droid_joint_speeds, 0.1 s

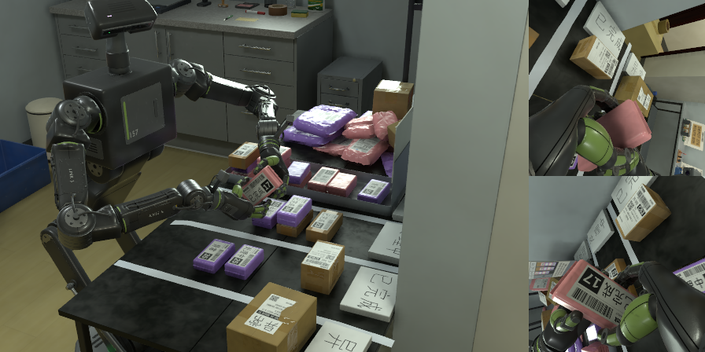R joints 50 38 -69 109 66 -30 119, 450 59 213, -12 99 -2, 73 8 -68, 72, tips 15 4 125, 23 91 126, 6 89 125, -10 40 66, -21 39 59. L joints 44 57 -58 119 64 -28 130, 477 70 249, 14 -99 0, -71 -11 70, 60, tips 15 -11 125, 24 -85 125, 6 -86 125, -10 -43 56, -22 -41 51. Torso joints 414. Base. Camera 1384 -1252 1073, -51 74 -45, 83 56 -2

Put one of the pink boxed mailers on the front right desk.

[0.00, -0.01, 0.00, -0.01, 0.01, 0.00, -0.01, 0.33, 0.000, 0.000, 0.000, 0.000, -0.014, 0.000, 0.000, -0.016, 0.000, 0.000, 0.000, 0.000, 0.000, 0.000, 0.000, 0.00, 0.00, 0.00, 0.00, 0.00, 0.01, -0.01, 0.53, 0.000, 0.000, 0.000, 0.000, 0.000, 0.000, 0.000, 0.000, 0.000, 0.000, 0.000, 0.000, 0.000, 0.000, 0.000, 0.001, 0.000, 0.000, 0.00]
